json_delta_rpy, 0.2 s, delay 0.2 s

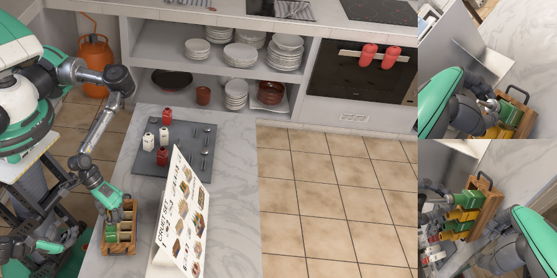R 322 -194 139, -2 100 -7, 68 -4 -74, 30, tips 15 24 125, 21 70 125, 4 69 125, -12 70 122, -28 72 109. L 442 -138 162, 1 -1 -100, -99 10 -1, 19, tips 15 -28 124, 24 -61 126, 6 -61 126, -10 -43 56, -22 -42 51. Base. Camera 917 -818 1232, -19 73 -66, 94 32 9

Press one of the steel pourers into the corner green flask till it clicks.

{"right": {"grip": 0.32}, "left": {"position": {"x": -0.4, "y": 0.5, "z": -4.6}, "rotation": {"roll": 0.1, "pitch": -0.2, "yaw": 0.0}, "grip": 0.04, "thumb": {"thumb_x": 0.5, "thumb_y": -1.0, "thumb_z": -0.1}}}
